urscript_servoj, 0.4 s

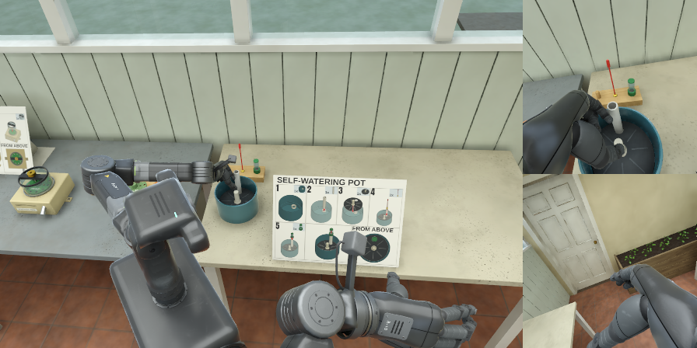R joints 30 130 26 127 -83 77 -48, 321 -311 595, 78 26 -56, 36 -93 7, 96, tips 15 -12 123, 21 106 124, 4 106 125, -13 107 122, -28 104 102. L joints 101 101 -117 124 35 -63 117, 372 511 144, 40 -14 -90, -36 -93 -2, 23, tips 15 -19 124, 15 -72 126, 7 -43 69, -10 -41 61, -22 -40 56. Torso joints 364. Base. Camera -38 -465 1173, 35 64 -69, 85 -53 -6
servoj([0.5285, 2.2647, 0.4581, 2.2245, -1.4537, 1.3481, -0.8439]) # right
rq_move(0) # right
set_thumb([0.015, -0.012, 0.123]) # right
set_index([0.021, 0.106, 0.124]) # right
set_middle([0.004, 0.106, 0.125]) # right
set_ring([-0.013, 0.107, 0.122]) # right
set_little([-0.028, 0.104, 0.102]) # right
servoj([1.7713, 1.7674, -2.0354, 2.1592, 0.6030, -1.1063, 2.0344]) # left
rq_move(194) # left
set_thumb([0.015, -0.019, 0.124]) # left
set_index([0.015, -0.072, 0.126]) # left
set_middle([0.007, -0.043, 0.069]) # left
set_ring([-0.010, -0.041, 0.061]) # left
set_little([-0.022, -0.040, 0.056]) # left
set_torso([0.364])
set_base([0.000, 0.000, 0.0000])

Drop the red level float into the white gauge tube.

servoj([0.5266, 2.2654, 0.4582, 2.2239, -1.4541, 1.3470, -0.8435]) # right
servoj([1.8063, 1.7886, -1.9509, 2.0594, 0.6387, -1.0682, 2.0659]) # left
rq_move(195) # left
set_thumb([0.015, -0.021, 0.125]) # left
set_index([0.015, -0.073, 0.125]) # left
set_middle([0.007, -0.043, 0.074]) # left
set_ring([-0.010, -0.041, 0.065]) # left
set_little([-0.022, -0.040, 0.059]) # left
set_base([0.000, 0.000, -0.0001])
